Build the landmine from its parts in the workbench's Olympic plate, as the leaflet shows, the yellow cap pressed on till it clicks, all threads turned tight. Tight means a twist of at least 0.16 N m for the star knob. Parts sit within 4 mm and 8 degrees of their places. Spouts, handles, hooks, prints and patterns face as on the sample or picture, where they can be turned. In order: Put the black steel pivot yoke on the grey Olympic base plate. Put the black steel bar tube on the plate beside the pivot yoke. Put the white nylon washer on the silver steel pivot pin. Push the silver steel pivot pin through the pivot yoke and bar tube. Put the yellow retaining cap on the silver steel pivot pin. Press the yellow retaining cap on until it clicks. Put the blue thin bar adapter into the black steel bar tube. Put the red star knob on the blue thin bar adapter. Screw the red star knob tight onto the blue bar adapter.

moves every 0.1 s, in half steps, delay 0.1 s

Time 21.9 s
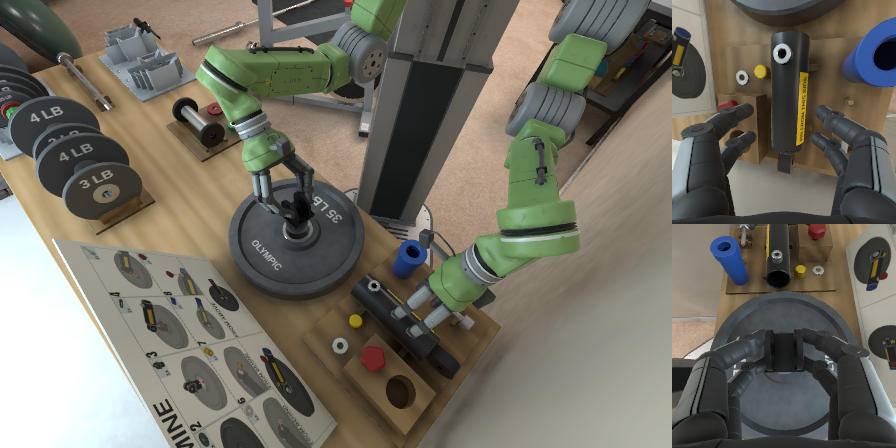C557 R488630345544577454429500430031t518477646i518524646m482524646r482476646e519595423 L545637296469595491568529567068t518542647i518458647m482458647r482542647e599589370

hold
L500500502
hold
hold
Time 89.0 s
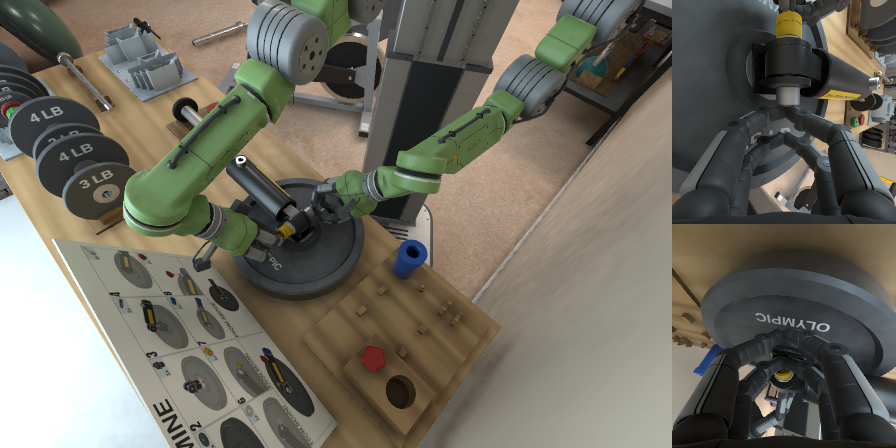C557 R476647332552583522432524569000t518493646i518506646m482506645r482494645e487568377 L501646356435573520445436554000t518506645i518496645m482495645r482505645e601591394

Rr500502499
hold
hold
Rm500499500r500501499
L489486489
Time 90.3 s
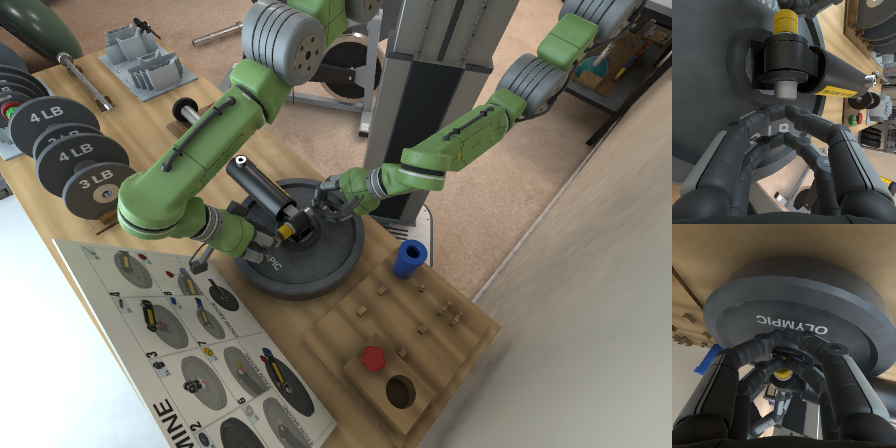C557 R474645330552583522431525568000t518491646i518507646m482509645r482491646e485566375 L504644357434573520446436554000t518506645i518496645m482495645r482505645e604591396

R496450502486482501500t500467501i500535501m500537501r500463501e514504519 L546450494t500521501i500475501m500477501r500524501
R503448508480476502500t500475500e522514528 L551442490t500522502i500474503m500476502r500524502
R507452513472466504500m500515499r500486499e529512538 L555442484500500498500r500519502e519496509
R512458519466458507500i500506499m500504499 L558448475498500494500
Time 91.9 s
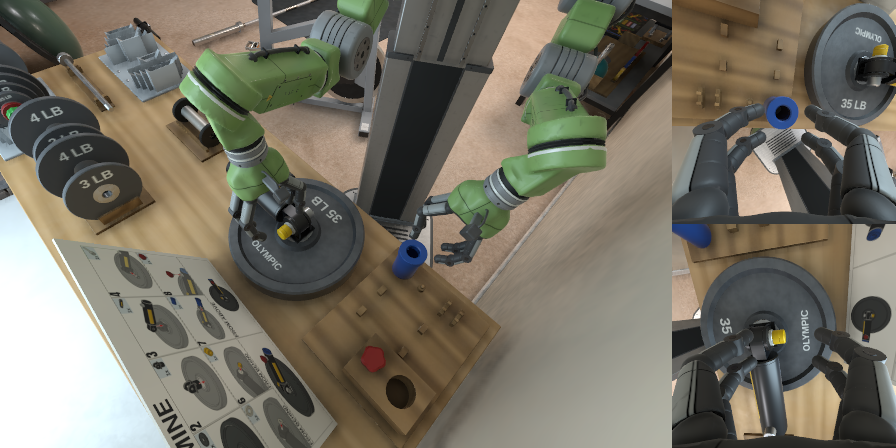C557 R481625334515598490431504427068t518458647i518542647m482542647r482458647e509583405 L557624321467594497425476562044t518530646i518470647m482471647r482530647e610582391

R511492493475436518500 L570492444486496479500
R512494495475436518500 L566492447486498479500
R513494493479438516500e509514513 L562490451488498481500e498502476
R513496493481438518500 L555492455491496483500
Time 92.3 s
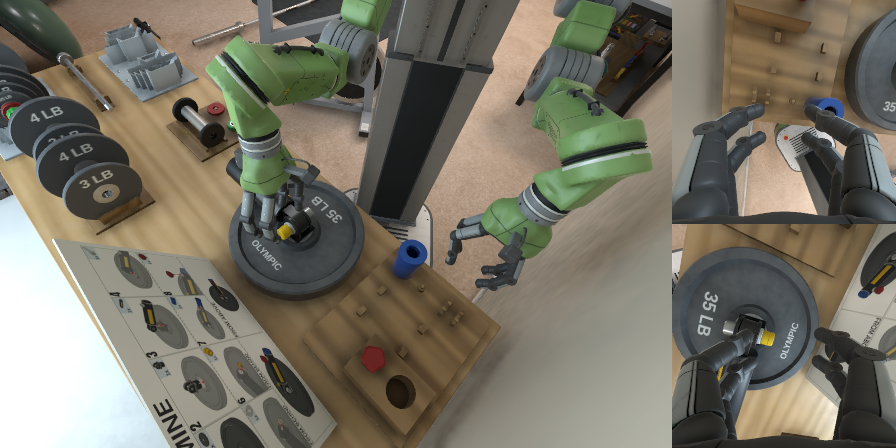C557 R483623332510597479470483406068t518458647i518542647m482542647r482458647e512588409 L570622310480597488422492561044t518530646i518470647m482471647r482530647e610582386

R513496491485436517500 L542494469491498487500
R513498493489436517500 L525494482
R515498493493436517500 L511496493498500496500
R515498493493436517500
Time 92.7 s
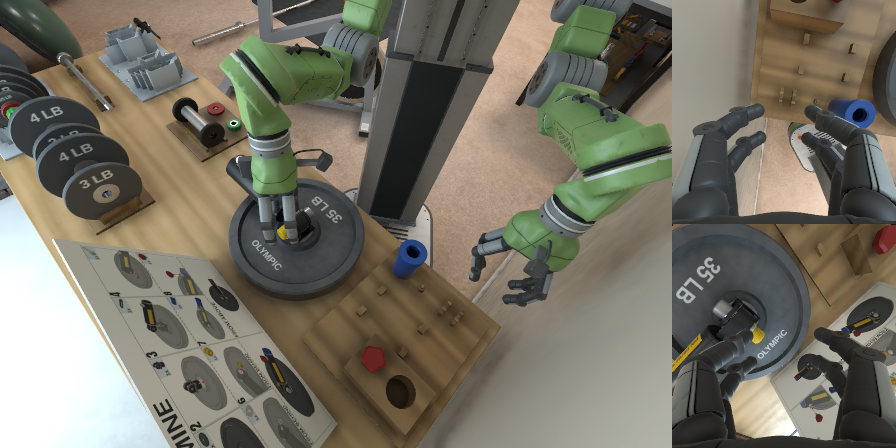C557 R486623330508597475516474405068t518458647i518542647m482542647r482458647e513590410 L577621304487598484421499561044t518530646i518470647m482471647r482530647e610582384

R515498491493434517500
R515498491493434517500
R515498493493436519500
R515500493493436519500
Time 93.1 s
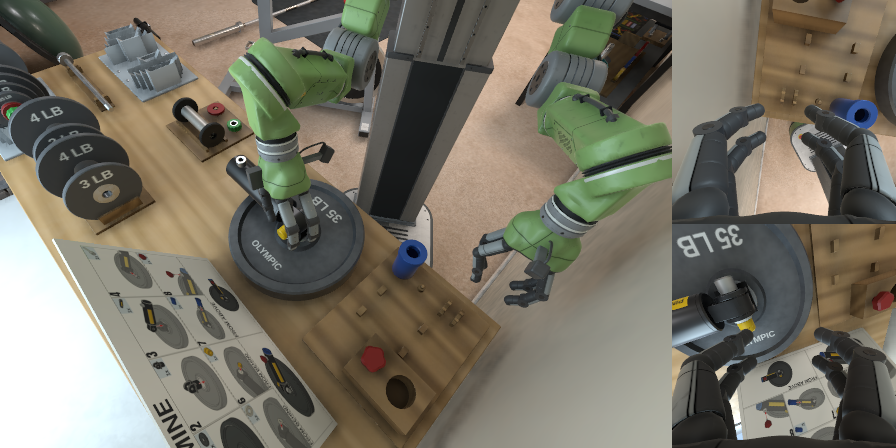C557 R489623328508596475560475424068t518458647i518542647m482542647r482458647e514592409 L577621304487598484421500561044t518530646i518470647m482471647r482530647e610582384

R514500495493436519500
R512498495493434519500
R512498495493434519500
R512498495495436518500
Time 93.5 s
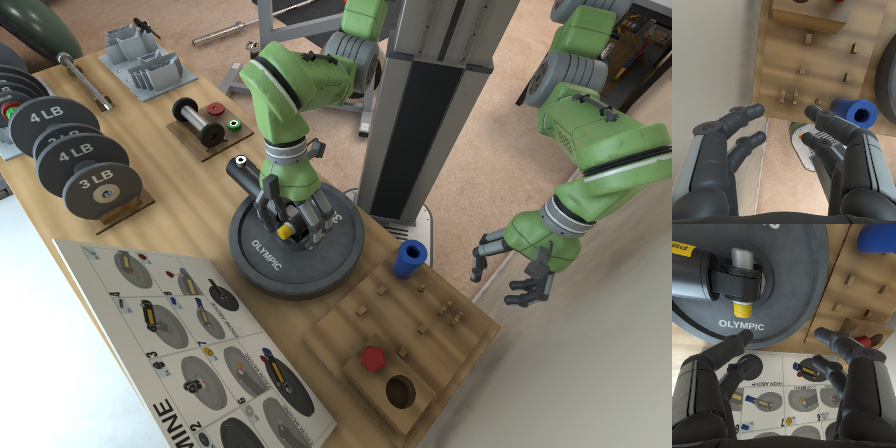C557 R491623327507596474590483460068t518458647i518542647m482542647r482458647e514593408 L577621304487598484421500561044t518530646i518470647m482471647r482530647e610582384

R510498495495436518500
R510498497493436519500
R510500497495442516500
R510500497495450514500
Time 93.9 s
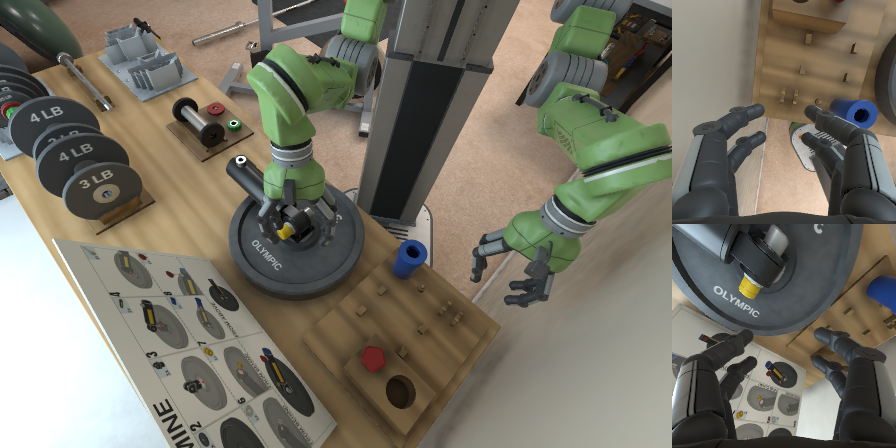C557 R493623325506596474600494503068t518458647i518542647m482542647r482458647e514595408 L577621304487598484421499561044t518530646i518470647m482471647r482530647e610582384

R506498498497464510500
R504498500498478506500
R502498502498490502500
hold
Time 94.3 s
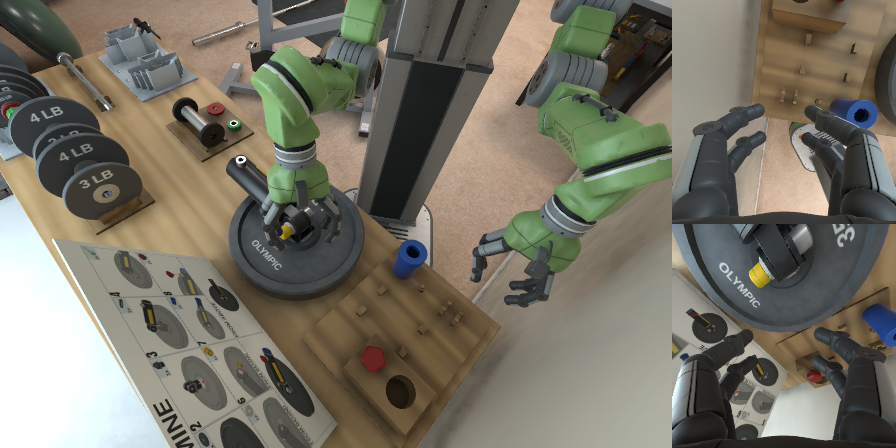C557 R494623325506596473598500522068t518458647i518542647m482542647r482458647e514595407 L577621304487598484421499561044t518530646i518470647m482471647r482530647e610582384

R502498502500500500500
hold
Re497518492
R500500502
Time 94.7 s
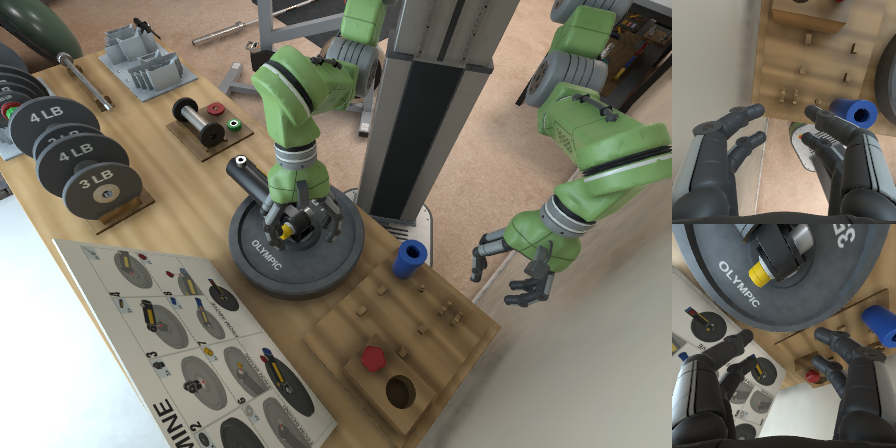C557 R494623325506596473598500522068t518458647i518542647m482542647r482458647e514595407 L577621304487598484421499561044t518530646i518470647m482471647r482530647e610582384

hold
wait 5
B500500499
B501500493
B503501483
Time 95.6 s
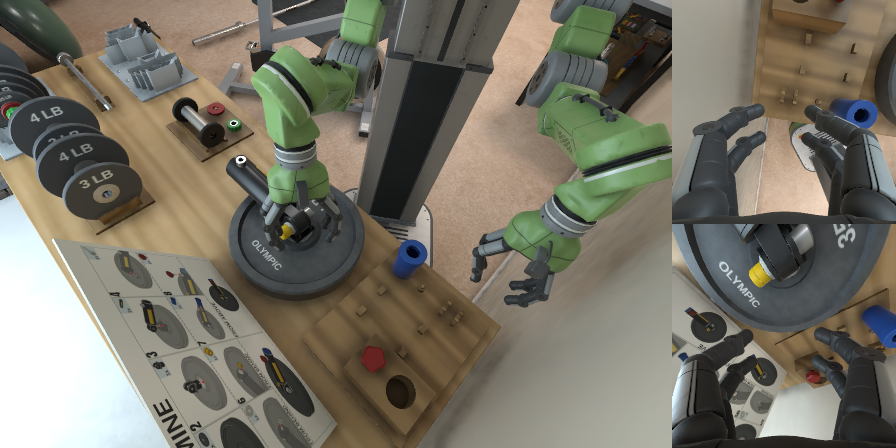C557 R494623325506596473598500522068t518458647i518542647m482542647r482458647e514596407 L576621304487598484421499561044t518530646i518470647m482471647r482530647e609582384

B505501471
B506501459
B508500449
R498500502 B509501439
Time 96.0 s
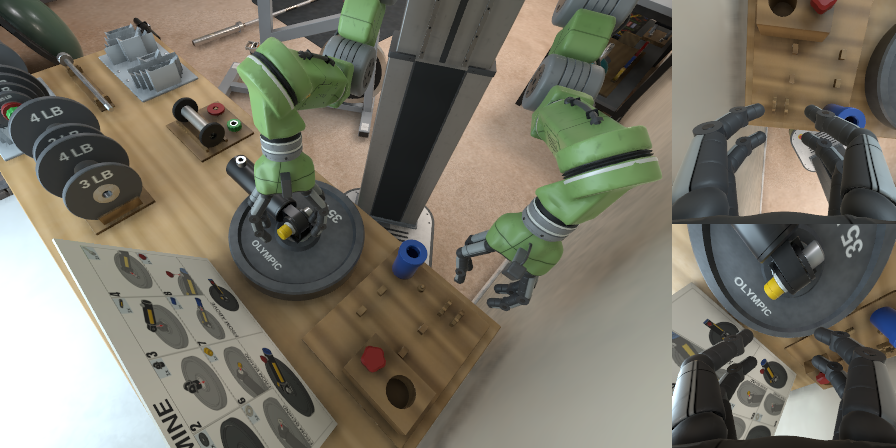C557 R484623330504596473599500513068t518458647i518542647m482542647r482458647e511596411 L565621302486598485427499568044t518530646i518470647m482471647r482530647e603582378

B511501431
B512501425
B513500420
B513501417
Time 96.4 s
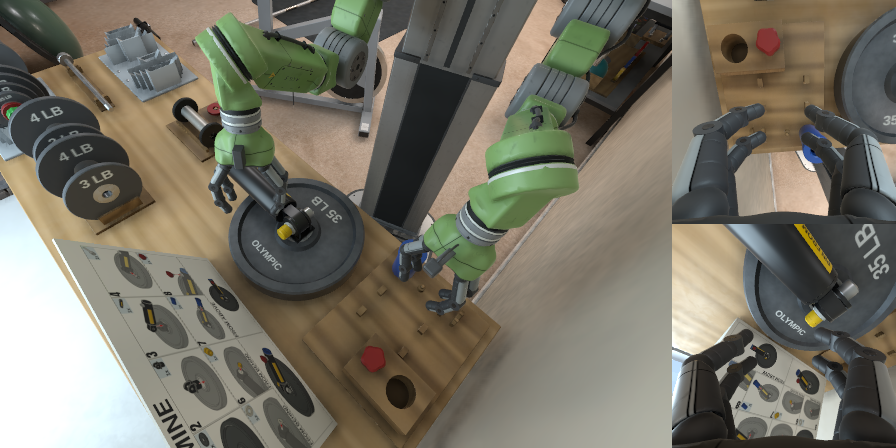C557 R464623346499596473600500493068t518458647i518542647m482542647r482458647e507596420 L538621302483598489441499581044t518530646i518470647m482471647r482530647e590582368

B513501416
B513501417
B512500420
B511501424
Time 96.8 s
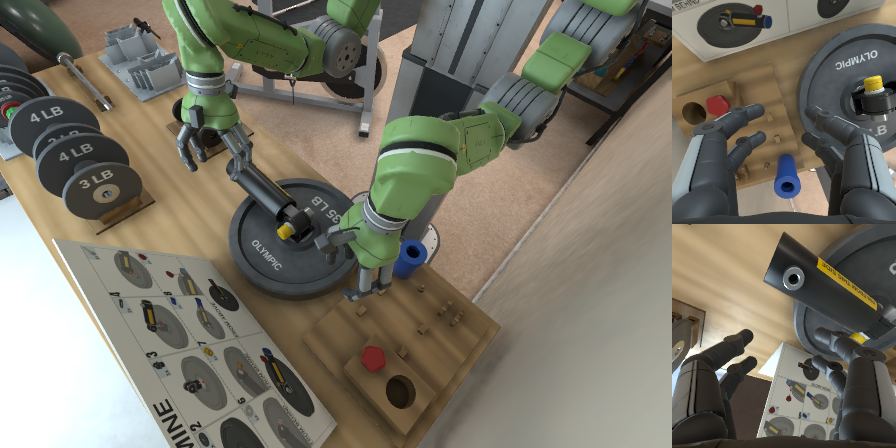C557 R445623368492596474595499470068t518458647i518542647m482542647r482458647e504596431 L506621309481598493462499593044t518530646i518470647m482471647r482530647e573582361

B511501429
B510501437
B509500446
B507500457
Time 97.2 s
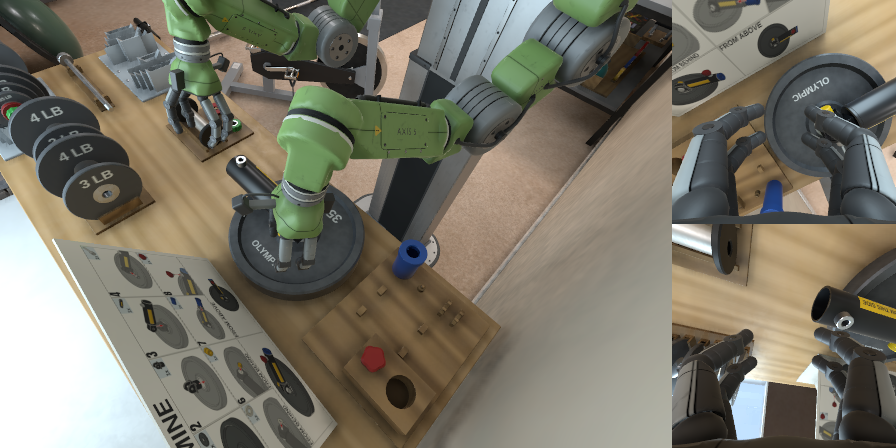C557 R434623390487596476588499452068t518458647i518542647m482542647r482458647e504596439 L483621320480598497481500598044t518530646i518470647m482471647r482530647e559582358

B505501467
B503501479
B501500491
hold
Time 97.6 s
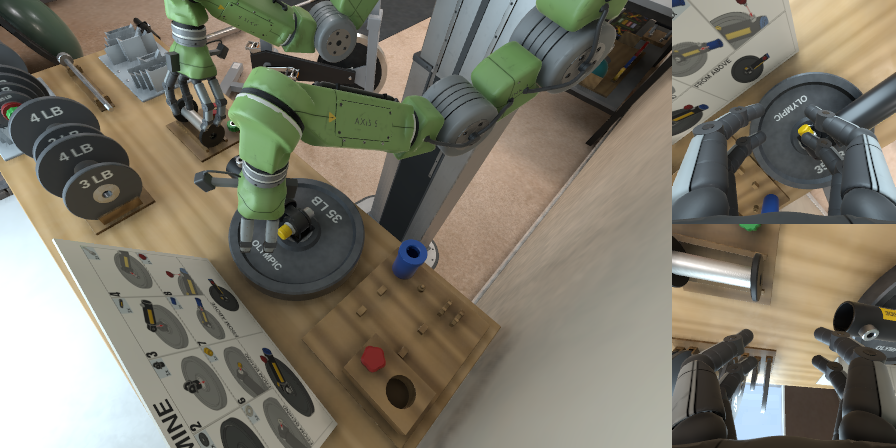C557 R430623400485596477583499445068t518458647i518542647m482542647r482458647e505596442 L473621326480598498489500599044t518530646i518470647m482471647r482530647e554582357

hold
hold
hold
R509498491 L506500494
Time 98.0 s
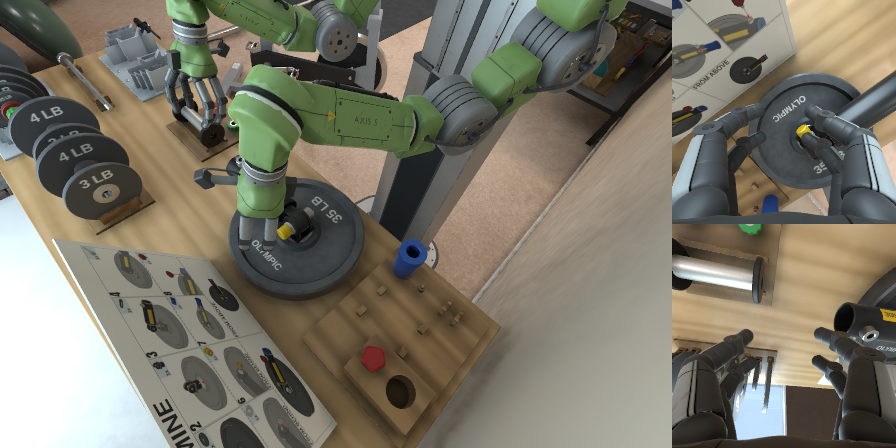C557 R431623400485596477583500445068t518458647i518542647m482542647r482458647e504596442 L473621326480598498489500599044t518530646i518470647m482471647r482530647e554582357

R522498480498498500500 L513500485500500498500
R541496461496498502500 L526500472500498496500
R556496445496498502500 L537500461502498494500
R567496432494496502500 L546502450501498492500
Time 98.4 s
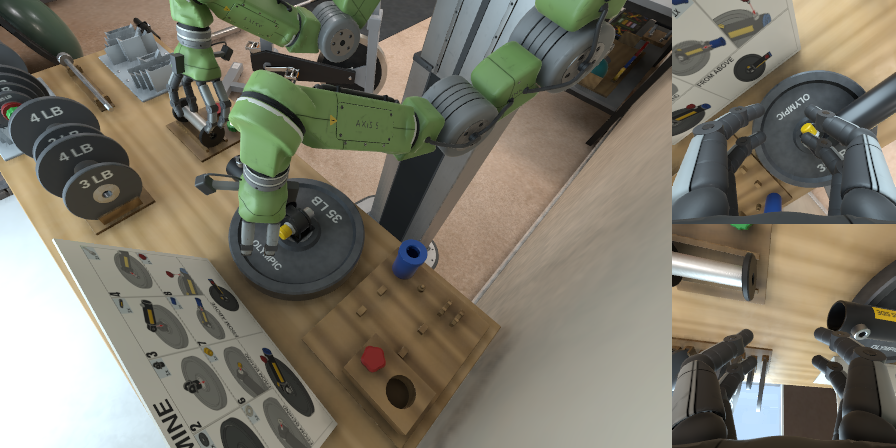C557 R436623395485596475584499445068t518458647i518542647m482542647r482458647e508596442 L476622322482598498488500599044t518530646i518470647m482471647r482530647e555581356

R572494428494494500500 L548502444501498490500
R578496426492494501500 L549502440501498490500
R582498427490494501500 L549502440499498490500
R589500435488492503500 L552502442499498490500
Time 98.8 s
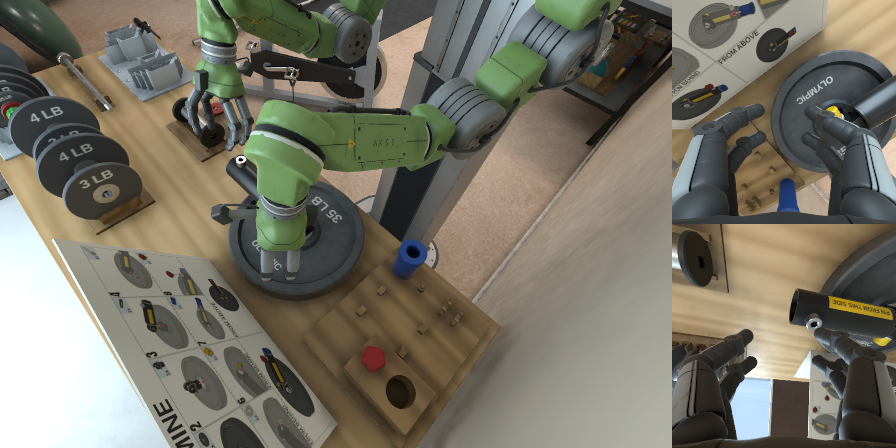C557 R451622379484594471586498448068t518458647i518542647m482542647r482458647e514597443 L486622310488599500487499599044t518530646i518470647m482471647r482530647e555580353

R596502444486490503500 L556504443499498490500
R603504456482486505500e522502520 L562506445499498492500e507504481
R607504463478484506500 L570508446499498492500
R610508467476484506500 L580510443499498492500
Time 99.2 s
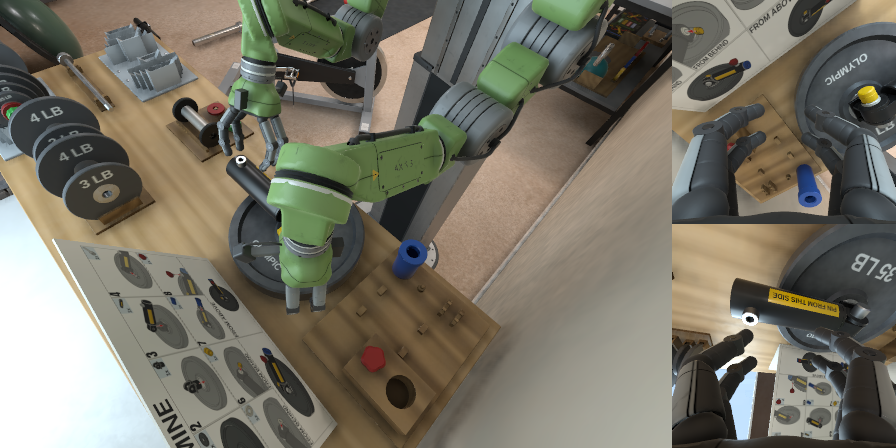C557 R470623368484591461589497455068t518458647i518542647m482542647r482458647e522599451 L498624299494600500486500599044t518530646i518470647m482471647r482530647e557580349

R608506469476484506500 L586512443501498492500
R606510469478484506500 L582516447
R606514471476484506500 L572518450500500494500
R604518474476482506500 L559520455
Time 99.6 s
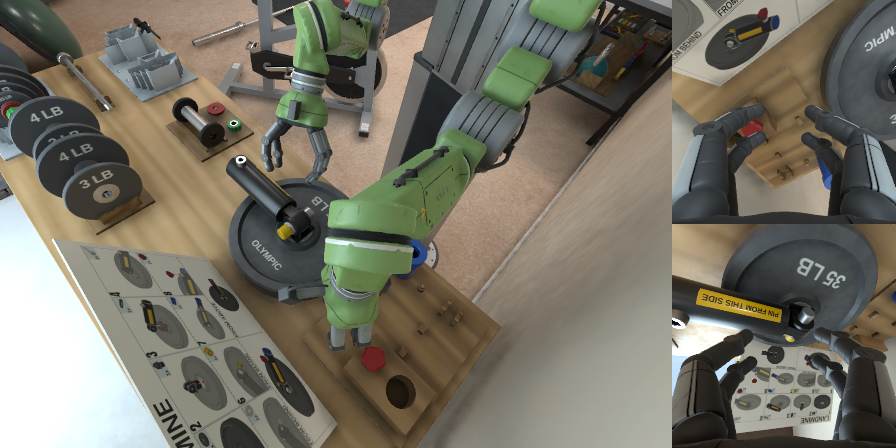C557 R492624361484583446594495466068t518458647i518542647m482542647r482458647e525599465 L515627287498600501485499599044t518530646i518470647m482471647r482530647e561581346

R600522476476482506500 L545522460
R601526478474480506500 L535520467
R603528478472480506500 L530518474
R605528478472480506500 L523512482
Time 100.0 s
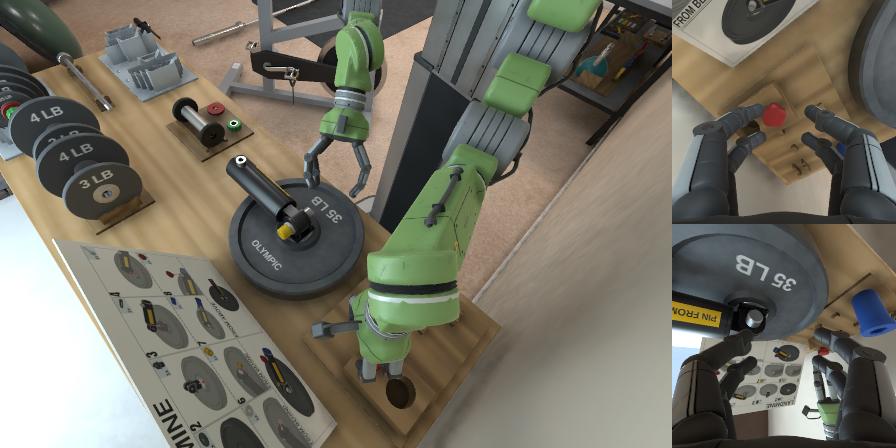C557 R513628355488572431598495479068t518458647i518542647m482542647r482458647e520598474 L524631279500600501485499599044t518530646i518470647m482471647r482530647e563583343

R604526474472480506500e475498508 L515508489e502512494
R604526474474480506500
R600522472476482506500
R584518473480486506500 L500500502
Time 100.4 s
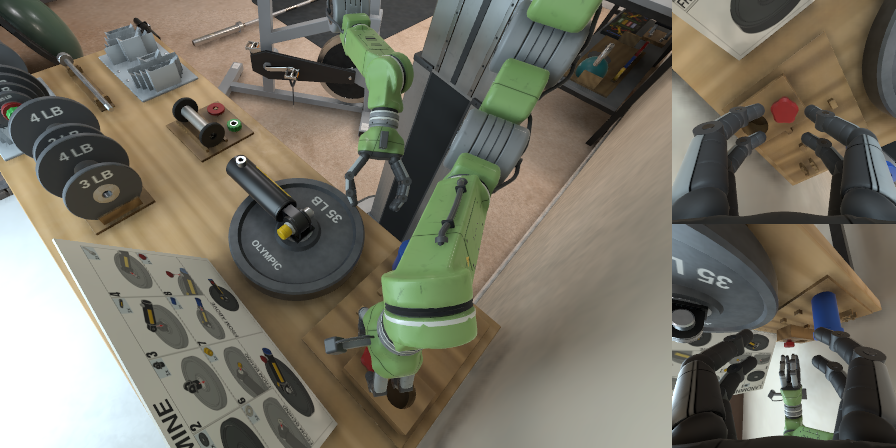C557 R534633349495558418600498493068t518458647i518542647m482542647r482458647e512599472 L526633276500600500485500599044t518530646i518470647m482471647r482530647e563584343

R564514475486490503500
R540510479492494503500
R525506482496496500500
R515504483
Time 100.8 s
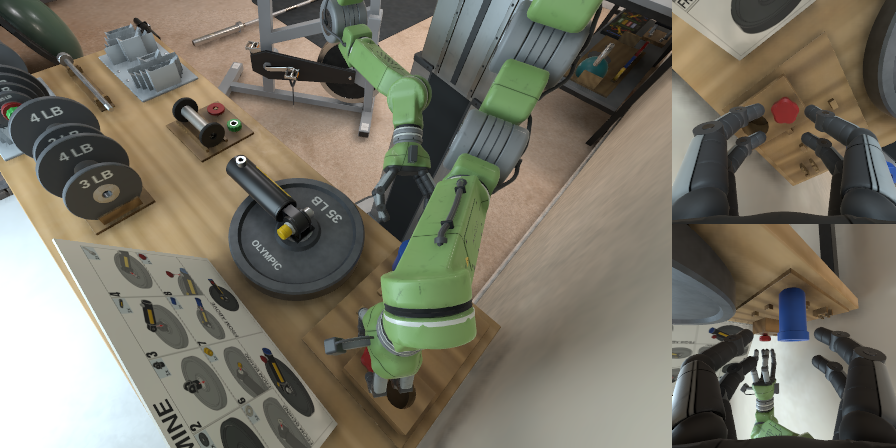C557 R546636343499550414600500499068t518458647i518542647m482542647r482458647e512601466 L526633276500600500485500599044t518530646i518470647m482471647r482530647e563584343

R509502483
R507502485
R507502487
R507500491
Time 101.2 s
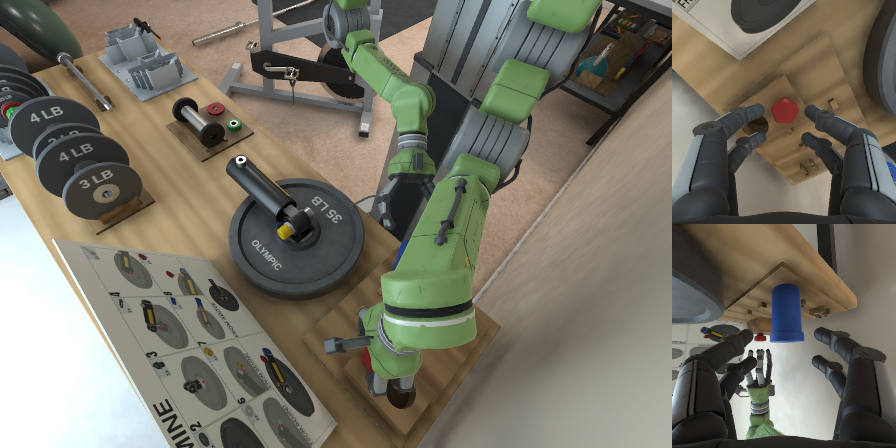C557 R548636340500550413600500499068t518458647i518542647m482542647r482458647e514602463 L526633276500600500485500599044t518530646i518470647m482471647r482530647e563584343

R504500496
R502500500
hold
hold
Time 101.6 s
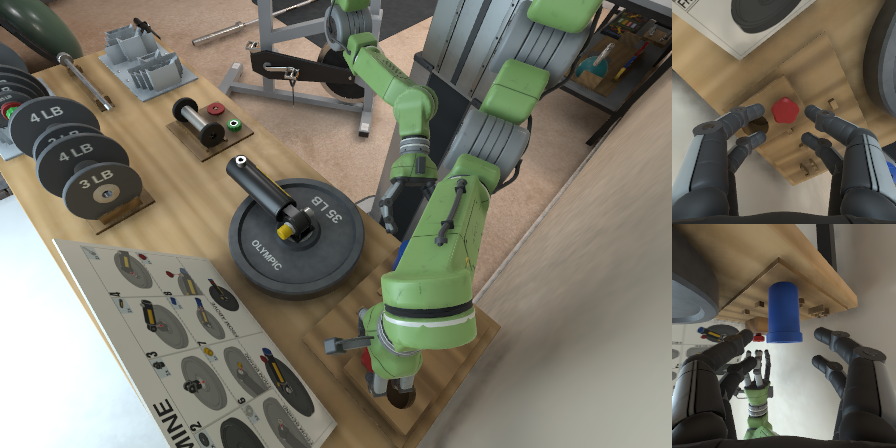C557 R549637338500550413600500499068t518458647i518542647m482542647r482458647e514602462 L526633276500600500485500599044t518530646i518470647m482471647r482530647e563584343

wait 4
R500500504 L500498506
hold
hold
R500498504 L500498502
hold
R500500502
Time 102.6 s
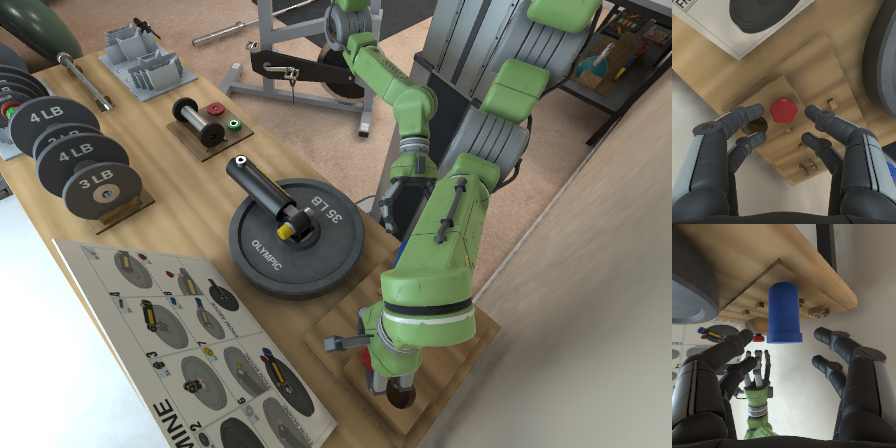C557 R548637339500550413600500499068t518458647i518542647m482542647r482458647e514602462 L526633277500600500485500599044t518530646i518470647m482471647r482530647e563584343

R500502496 L500504502
R501508490 L500512502
R500514480 L502524502
R502520470500500502500 L502532502
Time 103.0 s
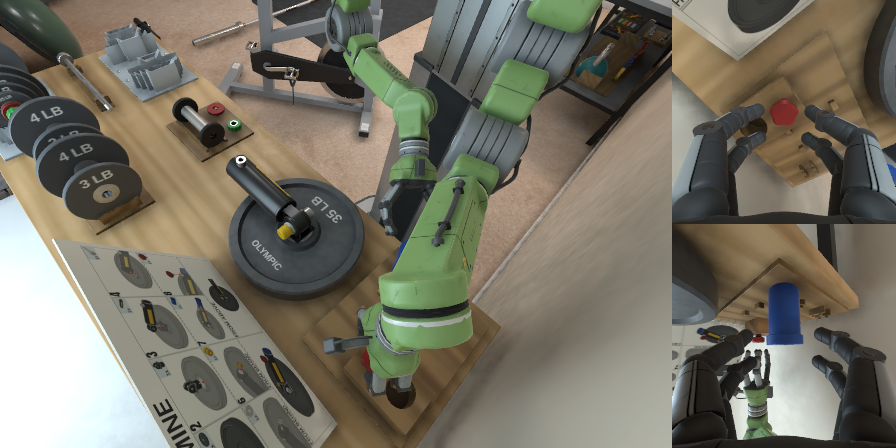C557 R548638336500550413600500499068t518458647i518542647m482542647r482458647e515602460 L526636277500600500485500599044t518530646i518470647m482471647r482530647e563585343

R501524466 L502536502500498500500
R501524468t500503500i500497500m500497500r500502500 L500532502t500498500i500503500m500503500r500497500
R500520476t500505500i500495500m500495500r500505500 L502524502t500495500i500505500m500505500r500495500
R501512486t500505500m500495500 L500514504i500505500m500505500
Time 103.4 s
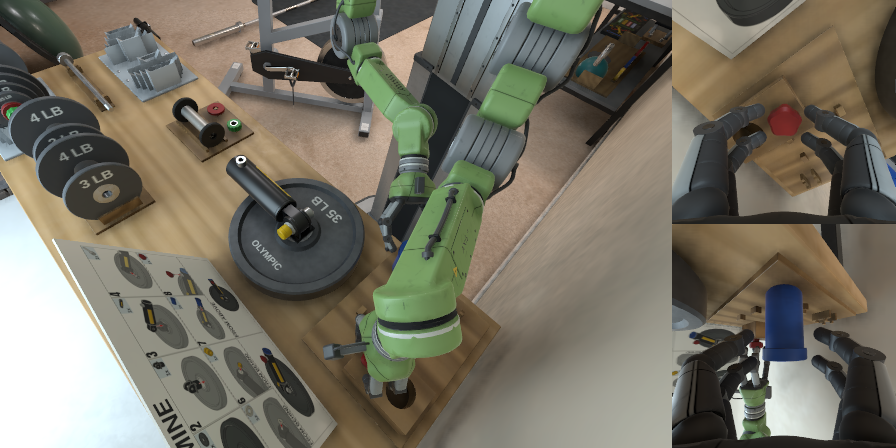C557 R548643329499550413600500499063t518461647i518540647m482540647r482460647e519603454 L526643277500600501484499599040t518528646i518472647m482473647r482528647e563587343

R502506494t500505500i500495500m500495500r500505500 Lt500495500i500505500m500505500r500495500
R502502498t500505500i500495500m500495500r500505500 L500500504t500495500i500505500m500505500r500495500
R500502500t500505500i500495500m500495500r500505500 Lt500495500i500505500m500505500r500495500
R500500500t500506500i500495500m500495500r500505500 L500500502t500495500i500505500m500505500r500495500
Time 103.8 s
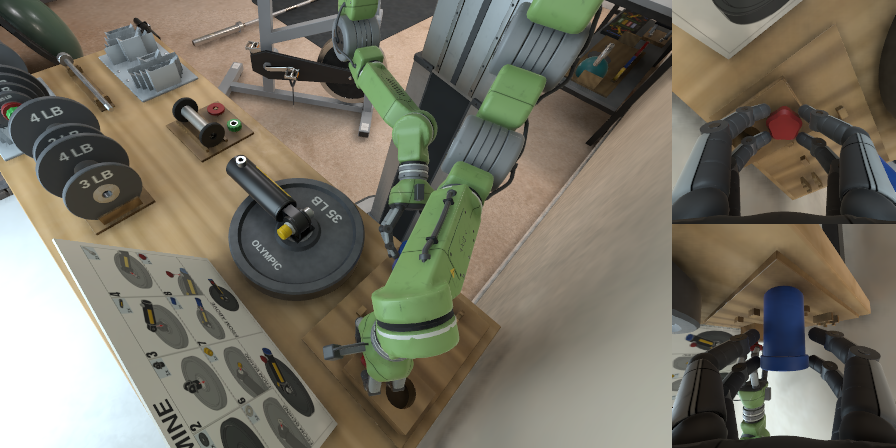C557 R549644328499550413600500499051t518467647i518534647m482535647r482465647e519603453 L526644277500600500484500599027t518521646i518478647m482478647r482522647e563588344

Rt500506500i500494500m500501500r500501500 L500500502t500495500i500505500m500505500r500495500
Rt500506500i500494500m500501500 Lt500499500i500501500m500502500r500499500
R500500502t500501500i500494500 Lt500490496i500516494m500517494r500484494
Rt500507498i500490498m500489499r500511498 L500502502t500479490i500531484m500531484r500470485
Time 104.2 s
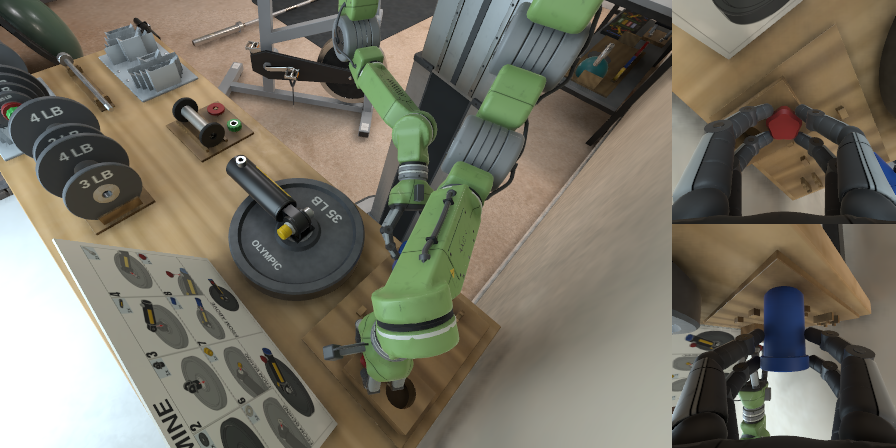C557 R548644328499550414600500499043t518471647i518530647m482536647r482466647e519603453 L526644277500600500484500599022t519519646i518481647m482481647r482519647e563588344

R500500500t500519494i500474491m500473493r500527492 Lt500472485i500539476m500540476r500461477
Rt500529488i500461482m500460485r500541483 L500498502i500537478m500537478
Rt500531487i500458480m500457482r500543481 L502492502t499475487i500536479r500463479
R500498502t500530487 L502486504
